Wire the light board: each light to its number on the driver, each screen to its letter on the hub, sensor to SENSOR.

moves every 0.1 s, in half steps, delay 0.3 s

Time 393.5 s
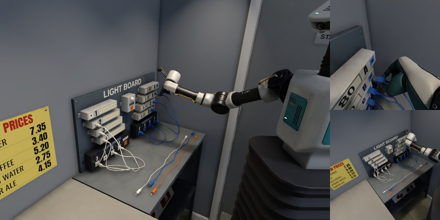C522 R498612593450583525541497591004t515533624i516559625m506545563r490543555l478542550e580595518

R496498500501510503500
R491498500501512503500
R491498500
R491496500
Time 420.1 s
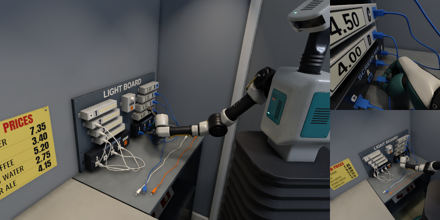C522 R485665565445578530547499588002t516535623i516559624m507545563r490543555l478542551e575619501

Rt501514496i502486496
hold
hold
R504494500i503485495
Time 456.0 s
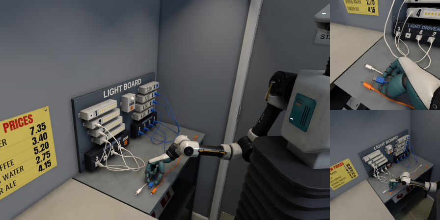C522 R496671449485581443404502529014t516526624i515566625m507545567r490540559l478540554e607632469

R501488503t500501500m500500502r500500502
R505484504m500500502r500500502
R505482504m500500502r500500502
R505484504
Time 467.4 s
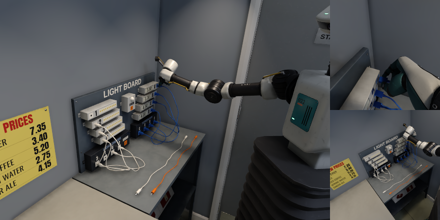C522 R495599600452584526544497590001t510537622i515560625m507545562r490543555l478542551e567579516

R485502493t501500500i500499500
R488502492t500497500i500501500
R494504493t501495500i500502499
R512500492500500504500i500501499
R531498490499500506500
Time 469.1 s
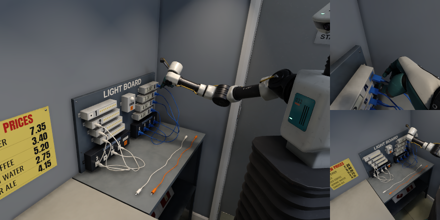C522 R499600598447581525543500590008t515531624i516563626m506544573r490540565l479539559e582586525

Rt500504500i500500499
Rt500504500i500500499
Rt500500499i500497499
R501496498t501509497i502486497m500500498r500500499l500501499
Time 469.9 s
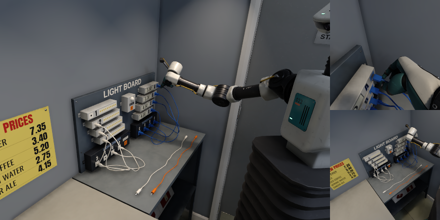C522 R499600598447581525543500590000t515537624i516558626m506544573r490540565l479539559e582586525

R487496499t503522491i505477489m500500497
R484498497t504525489i506474487m500500497r500500497l500500498
R480498495t504527486i506471484m500500497l500501498
R476498496t505528485i506469483m500500497r500501497
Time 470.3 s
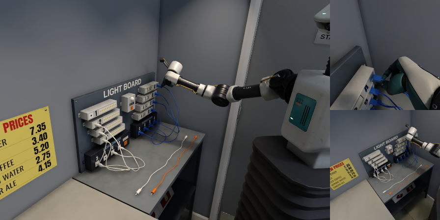C522 R499600599448581526543500590000t514539623i516556625m506544569r490540561l479539555e580586524

R473500497t505528486m500500497l500501498
R469500495m500500497
R468502494
R466502493i507468483m500501498r499501499l500501499
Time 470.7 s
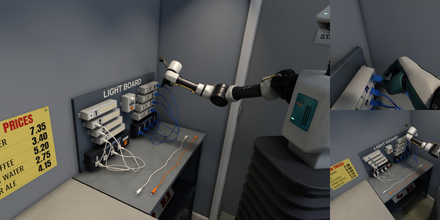C522 R499599599448581526544500590000t513541622i516556625m506544566r490540558l479540553e578585522

hold
hold
Rr500501499l500501500
hold
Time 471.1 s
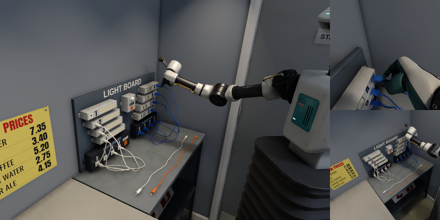C522 R498599599449582526545499589000t513542622i516557625m507545563r490541557l479541551e574584520

R469504495
R481504494
R493506492
R497506492
R500502491
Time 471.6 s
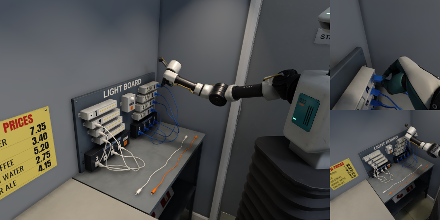C522 R498599599449582527545499589000t513542622i516557626m507545563r490542556l478542551e574584520

hold
R494496493
R490498493
R485498493
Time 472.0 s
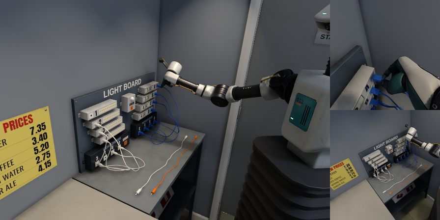C522 R499600598448581526544499590000t514542622i516557625m507545563r490542556l478542551e579586523

R481498494
R478498495
R474498495
R472500494
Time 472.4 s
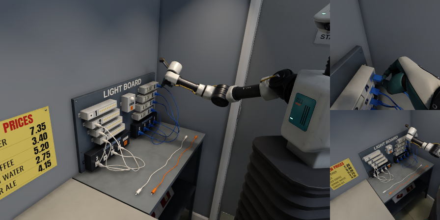C522 R499600598448581526544500590000t514542623i516557625m507545563r490542556l478542551e580586523

R468500494499496502500
R465502495
R469502495
R467502496
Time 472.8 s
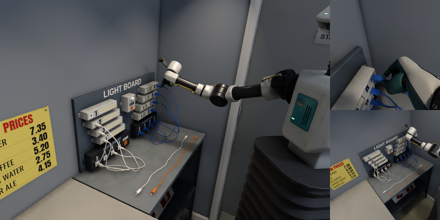C522 R498600599448581526545499590000t513542622i516557625m507545563r490542556l478542551e576585521

hold
hold
R467504496
hold
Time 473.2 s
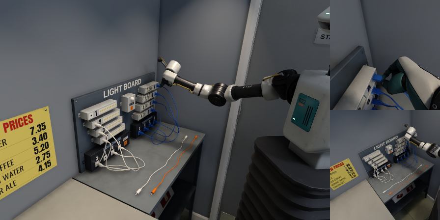C522 R497599599449582526545499589000t514542622i516557625m507545563r490542556l478542551e573584519

hold
R483502490t505524489i506470485m500500501r500501500
R497502483t503509496i503485493m500498503r500498502l500499501
R499504482t501491501i500502499m500499506r500498505l500499504
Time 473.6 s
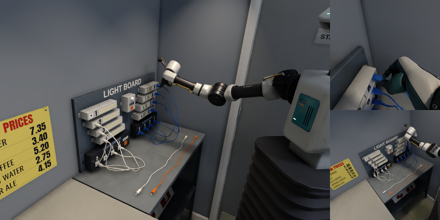C522 R497600599449582526545499589000t514542622i516557625m507545563r490542556l478542551e572583518

R497502481t500484502i499508499m500499506r500498509l501498505
R499496482t500482503i500508500
R507490484t500489502i500506500m500500502
R519482487t500497501m500500502r500500502l500500502
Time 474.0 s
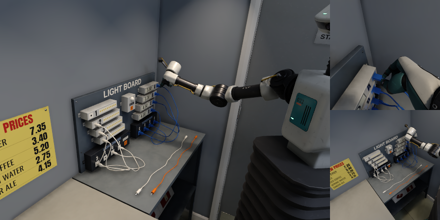C522 R497600598448581526544499590000t515542622i516560625m507544566r490541558l478541552e577586522

R533472486t500501500i500499500m500500502
R543462482i500498500m500500502l500500502
R547460479i500497500m500500502l500500502
R532472483m500500502
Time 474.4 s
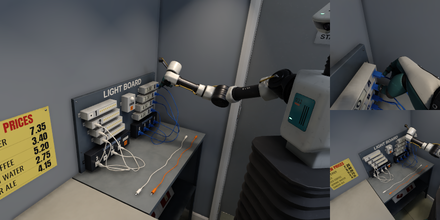C522 R498599595447581525543500590016t515526625i515570625m507544570r490540566l479540557e582587525

R516486490
R502496495m499500502l501499501
hold
hold
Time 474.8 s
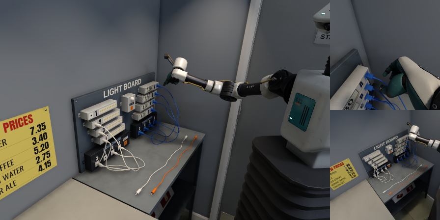C522 R506593592447581525543500590013t515527625i515567625m507544573r490540566l478540559e594582534

R507498485506494492500t500501500i500499500
R513498471513486482500
R518498451519478471500
R518498436524472467500
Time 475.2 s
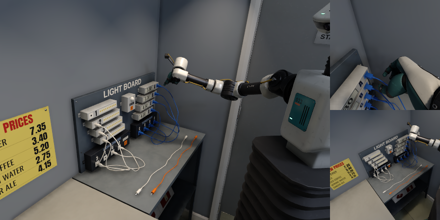C522 R506593592447581525543500590013t515527625i515567625m506543574r490540566l479539560e594581534

R514500416525466463500
R510500404526462466500
R504500392522458470500
R502500389522454475500
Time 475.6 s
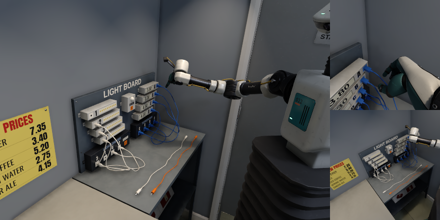C522 R508593584457586528529484594011t515528625i516566626m506543574r490540566l479539560e599580536

R499500390520452476500
R496500393520452480500
R493502394517450481500
R490502399516450483500
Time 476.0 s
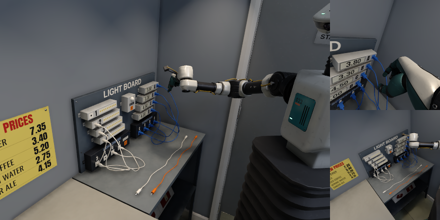C522 R510594565468589532498465594011t515528625i516566626m506543574r490540566l479539560e604580538

R490502401517448486500
R491504404516448488500
R492508405516448488500
R493510407516448488500
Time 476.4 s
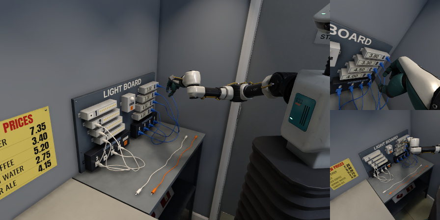C522 R509595545469589533463456582011t515528625i516566626m506543574r490540566l479539560e606586536

R493512409516448488500
R494516412516448488500
R495520414516446490500
R495520419515448491500
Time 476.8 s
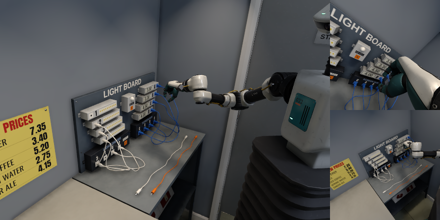C522 R508596527465588532434453558011t515528625i516566626m506543574r490540566l479539560e607596531

R495516432512454492500
R496512446509466495500
R497506468506480496500
R498502484503492499500
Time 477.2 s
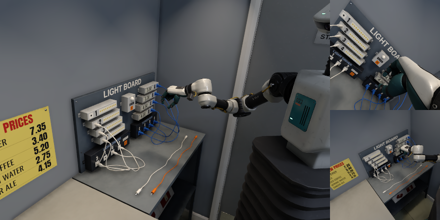C522 R506600511461588529415454526011t515528625i516566626m506543574r490540566l479539560e610603526

hold
hold
hold
hold
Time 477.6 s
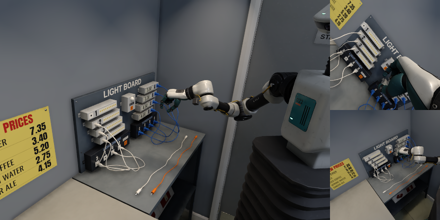C522 R506602504459587526411455509011t515528625i516566626m506543574r490540566l479539560e610606524

R498498495
R497498492
hold
R498498495
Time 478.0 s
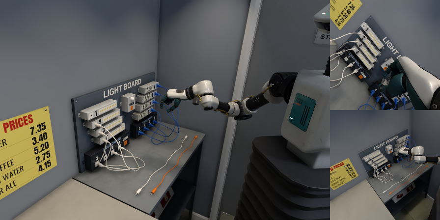C522 R506602504459587526411455509011t515528625i516566626m506543574r490540566l479539560e611606524

hold
hold
B500500501
B504498510
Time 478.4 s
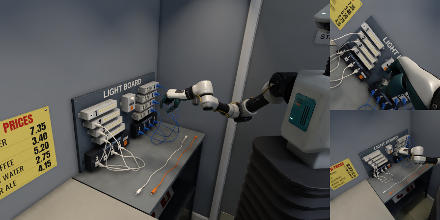C522 R505602504459587526411455510011t515528625i516566626m506543574r490540566l479539560e610608522

B512494527
B520490546
B525488558
B528487563
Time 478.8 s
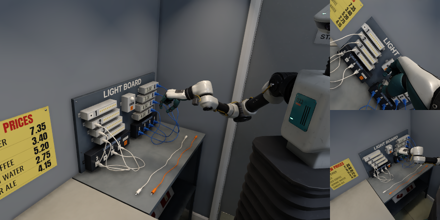C522 R504602502458587525411455508011t515528625i516566626m506543574r490540566l479539560e609608522

B527487560
B522489551
B514493534
hold
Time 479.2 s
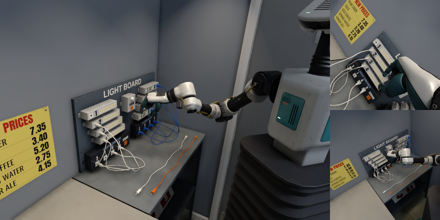C522 R479603482455587518411455493011t515528625i516566626m506543574r490540566l479539560e583608519

hold
hold
hold
hold
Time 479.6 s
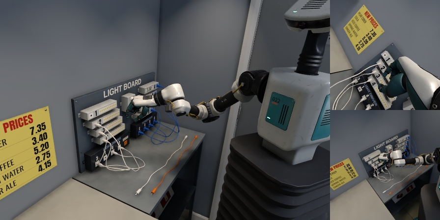C522 R469603470454587515412456486011t515528625i516566626m506543574r490540566l479539560e566608516

hold
hold
hold
hold
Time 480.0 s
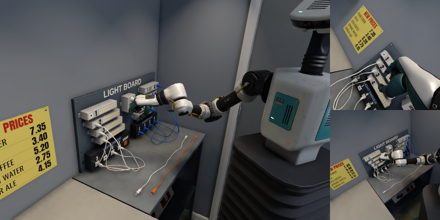C522 R471602471453587514412455486011t515528625i516566626m506543574r490540566l479539560e567608516

hold
hold
R500502480504488500500
R501510463511474500500
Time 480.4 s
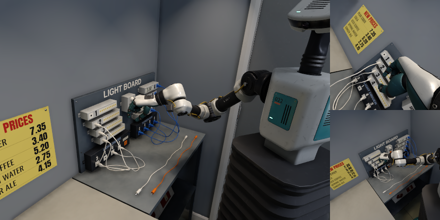C522 R470602471454587515412455486011t515528625i516566626m506543574r490540566l479539560e566608516

R502518446515458500500
R505524436520448500500
R505530434520444500500
R503534435519444502500
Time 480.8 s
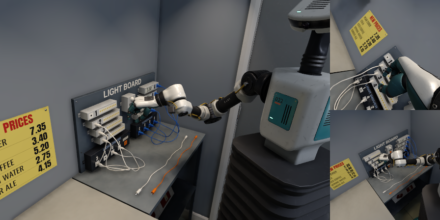C522 R470604467452587513414456475011t515528625i516566626m506543574r490540566l479539560e567609515

R503542440518444504500
R504548443520444505500
R507552446519442506500
R508554449516442507500
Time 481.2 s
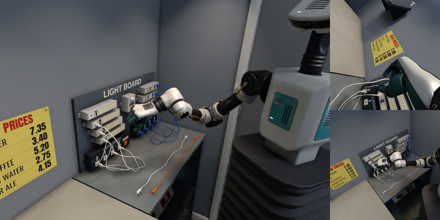C522 R471610455448585506430462440011t515528625i516566626m506543574r490540566l479539560e568612511

R512556455516442507500
R512558459516442507500
R514558465516442509500
R515562467513442510500
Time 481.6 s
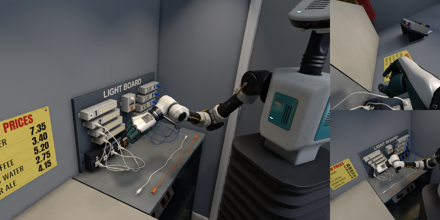C522 R471620444444583496460469414011t515528625i516566626m506543574r490540566l479539560e569615508

R516562474512442512500
R516562479509442513500
R513558486509442515500
R513560491507442514500
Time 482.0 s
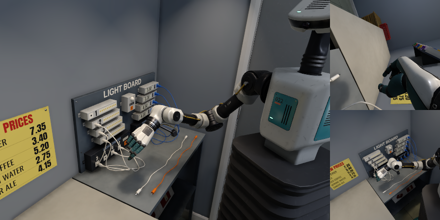C522 R474633437443580482498477403011t515528625i516566626m506543574r490540566l479539560e568616507

R515558496504442515500
R517560501503442517500
R518556508501442518500
R520554513498442519500
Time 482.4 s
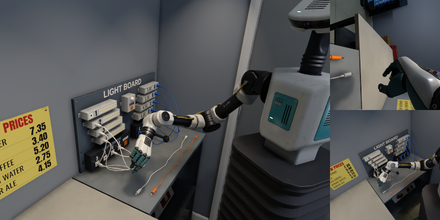C522 R476645434446576465537484408011t515528625i516566626m506543574r490540566l479539560e564616504

R522552519496442518500
R523548521496444518500
R522538519495454515500
R519526517495464511500
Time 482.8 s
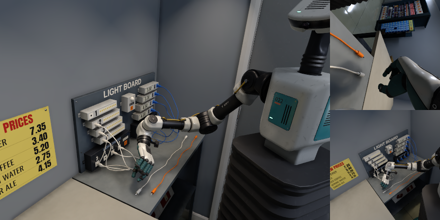C522 R480656436454570445570490430011t515528625i516566626m506543574r490540566l479539560e559616499

R512512508498480505500
R507502503
R503498499502498501500
hold
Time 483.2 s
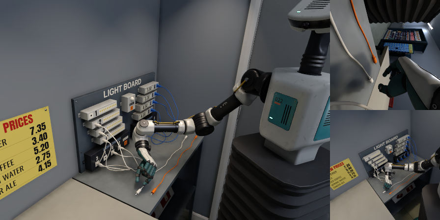C522 R484663439467564431588496453011t515528625i516566626m506543574r490540566l479539560e554616494

hold
R495514496
R489532491
R490540489
